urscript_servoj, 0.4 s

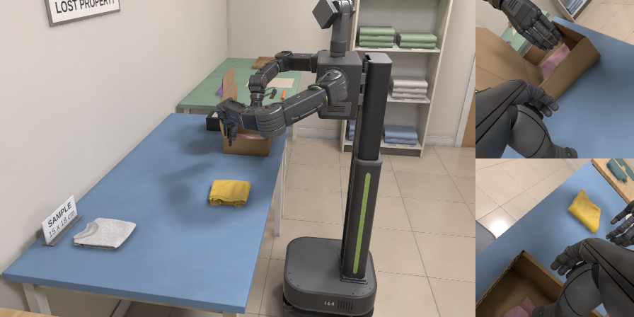R joints 81 50 -95 124 85 -58 -15, 382 -94 143, -1 -20 -98, 3 98 -20, 52, tips 13 7 104, 17 71 105, 3 73 105, -11 74 102, -23 74 92. L joints 75 53 -87 107 99 -52 -45, 469 122 145, 9 1 -100, 0 100 1, 53, tips 13 -7 104, 18 -73 105, 4 -73 105, -10 -75 102, -23 -74 92. Torso joints 754. Base. Camera 154 1710 821, 16 -89 -42, -98 -17 -1
servoj([1.4112, 0.8666, -1.6605, 2.1587, 1.4788, -1.0191, -0.2680]) # right
rq_move(90) # right
set_thumb([0.013, 0.007, 0.104]) # right
set_index([0.017, 0.071, 0.105]) # right
set_middle([0.003, 0.073, 0.105]) # right
set_ring([-0.011, 0.074, 0.102]) # right
set_little([-0.023, 0.074, 0.092]) # right
servoj([1.3052, 0.9207, -1.5195, 1.8704, 1.7315, -0.9151, -0.7933]) # left
rq_move(88) # left
set_thumb([0.013, -0.007, 0.104]) # left
set_index([0.018, -0.073, 0.105]) # left
set_middle([0.004, -0.073, 0.105]) # left
set_ring([-0.010, -0.075, 0.102]) # left
set_little([-0.023, -0.074, 0.092]) # left
set_torso([0.754])
set_base([0.000, 0.000, 0.0000])

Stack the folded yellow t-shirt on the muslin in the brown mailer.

servoj([1.3780, 0.6573, -1.6203, 2.0790, 1.4330, -0.9470, -0.1586]) # right
rq_move(101) # right
set_thumb([0.012, 0.009, 0.104]) # right
set_index([0.017, 0.069, 0.105]) # right
set_middle([0.003, 0.071, 0.105]) # right
set_ring([-0.011, 0.071, 0.102]) # right
set_little([-0.024, 0.074, 0.092]) # right
servoj([1.2981, 0.9626, -1.5542, 1.8058, 1.7909, -0.9429, -0.9107]) # left
rq_move(99) # left
set_thumb([0.013, -0.009, 0.105]) # left
set_index([0.018, -0.070, 0.106]) # left
set_middle([0.003, -0.071, 0.105]) # left
set_ring([-0.010, -0.071, 0.102]) # left
set_torso([0.755])
set_base([0.000, 0.000, 0.0001])
